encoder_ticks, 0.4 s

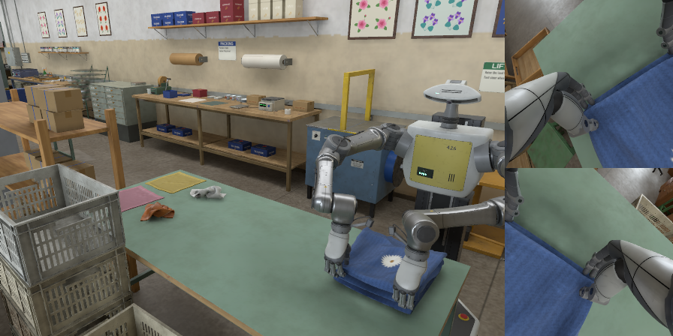R joints 89 33 -100 48 -73 64 -150, 735 -113 861, -47 0 -88, 88 0 -47, 29, tips 15 26 134, 25 70 136, 7 73 136, -12 77 132. L joints 80 33 -79 72 80 -76 56, 736 95 861, -47 0 -88, -88 0 47, 33, tips 14 -26 134, 25 -74 136, 6 -76 137, -12 -76 133. Torso joints 673. Base. Camera 1731 332 1600, -72 -61 -33, -65 76 -1
3055,2428,908,2597,1214,2779,342,29,15,26,134,25,70,136,7,73,136,-12,77,132,2953,2421,1155,2868,2957,1188,2686,33,14,-26,134,25,-74,136,6,-76,137,-12,-76,133,673,0,0,2048

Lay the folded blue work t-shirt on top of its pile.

3062,2417,909,2570,1213,2785,330,46,14,19,134,25,82,136,6,82,136,-12,82,131,2962,2410,1160,2837,2958,1187,2667,45,14,-20,134,24,-82,135,6,-82,135,-11,-82,131,673,0,0,2048
